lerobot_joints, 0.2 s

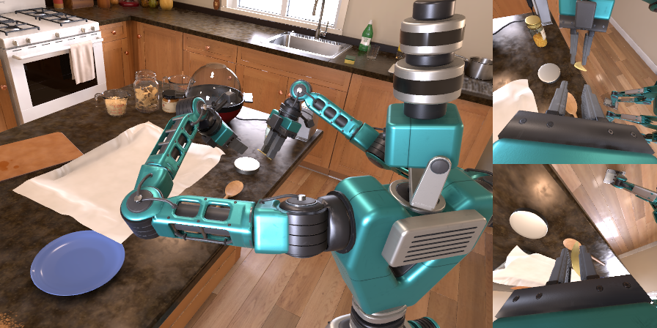R joints 79 -8 -49 50 -105 99 126, 522 107 125, -13 42 -90, -96 -28 0, 20. L joints 67 63 -49 100 -68 73 -44, 491 216 173, 26 -70 -66, -96 -26 -9, 29. Torso joints 199. Camera -408 508 700, 80 -29 -53, -28 -96 9
{"right_j1.pos": 79.3, "right_j2.pos": -8.0, "right_j3.pos": -49.4, "right_j4.pos": 50.2, "right_j5.pos": -105.2, "right_j6.pos": 98.7, "right_j7.pos": 126.1, "right_grip.pos": 21, "left_j1.pos": 67.0, "left_j2.pos": 63.0, "left_j3.pos": -48.7, "left_j4.pos": 99.8, "left_j5.pos": -68.1, "left_j6.pos": 72.6, "left_j7.pos": -44.0, "left_grip.pos": 31, "t1.pos": 198.6}

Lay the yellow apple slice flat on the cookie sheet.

{"right_j1.pos": 79.2, "right_j2.pos": -7.8, "right_j3.pos": -48.5, "right_j4.pos": 50.5, "right_j5.pos": -105.2, "right_j6.pos": 98.3, "right_j7.pos": 133.6, "right_grip.pos": 21, "left_j1.pos": 67.0, "left_j2.pos": 63.0, "left_j3.pos": -48.7, "left_j4.pos": 99.8, "left_j5.pos": -68.1, "left_j6.pos": 72.6, "left_j7.pos": -44.0, "left_grip.pos": 31, "t1.pos": 198.6}
